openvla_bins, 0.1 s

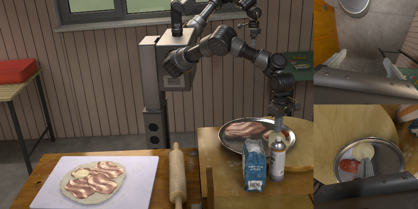R 504 103 1457, 6 91 41, -77 30 -57, 2. L 608 -371 2219, 9 90 43, 20 -44 88, 110. Base. Camera 978, -9 -90 -43

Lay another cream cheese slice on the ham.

106 127 121 129 131 128 0 128 128 128 128 128 128 255 128 128 128
